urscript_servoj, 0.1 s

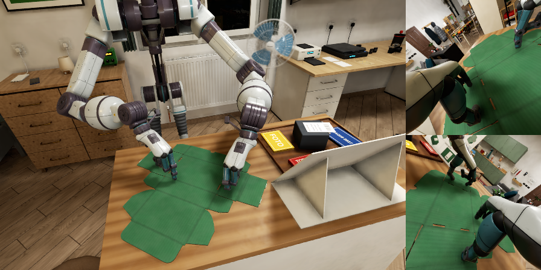R joints 42 31 -46 103 32 -64 20, 684 -55 27, 8 3 -100, 87 48 8, 67, tips 22 -2 153, 21 116 155, 8 55 93. L joints 52 33 -44 76 62 -54 -18, 811 181 17, 6 -6 -100, -76 64 -9, 37, tips 22 -19 143, 22 -98 145, 9 -54 93. Torso joints 565. Base. Camera 1359 -29 640, -80 16 -57, 23 97 -5
servoj([0.7285, 0.5471, -0.8086, 1.7945, 0.5551, -1.1203, 0.3528]) # right
rq_move(112) # right
set_thumb([0.022, -0.002, 0.153]) # right
set_index([0.021, 0.116, 0.155]) # right
set_middle([0.008, 0.055, 0.093]) # right
servoj([0.9025, 0.5756, -0.7659, 1.3262, 1.0837, -0.9445, -0.3100]) # left
rq_move(176) # left
set_thumb([0.022, -0.019, 0.143]) # left
set_index([0.022, -0.098, 0.145]) # left
set_middle([0.009, -0.054, 0.093]) # left
set_torso([0.565])
set_base([0.000, 0.000, 0.0000])

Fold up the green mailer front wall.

servoj([0.7502, 0.5718, -0.8140, 1.7598, 0.6474, -1.0555, 0.2440]) # right
rq_move(119) # right
set_thumb([0.018, 0.002, 0.153]) # right
set_index([0.022, 0.116, 0.155]) # right
servoj([0.8670, 0.5948, -0.7560, 1.3887, 1.0026, -0.9312, -0.1778]) # left
rq_move(166) # left
set_thumb([0.024, -0.014, 0.144]) # left
set_index([0.023, -0.098, 0.145]) # left
set_middle([0.009, -0.054, 0.094]) # left
set_base([0.000, 0.000, 0.0001])
